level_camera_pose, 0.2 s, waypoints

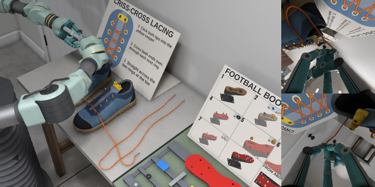R -209 814 1137, -23 38 90, -93 19 -32, 0, tips 0 -11 148, 5 0 144, -5 0 144. L -228 818 1149, 83 24 -51, 55 -13 83, 18, tips 0 -28 100, 12 -7 147, -7 -6 144. Base. Camera 1000, 0 70 72, 100 0 0
R448703534477538590407519468000t500500500i500500500m500500500 L443704537583524449555487583018t500500500i500500500m500500500 B500500500

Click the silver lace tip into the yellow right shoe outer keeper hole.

R447704535476538589407519467001t500505498i485498492m514498491 L443704537583524449555487583021t500500501i501500500m496499502
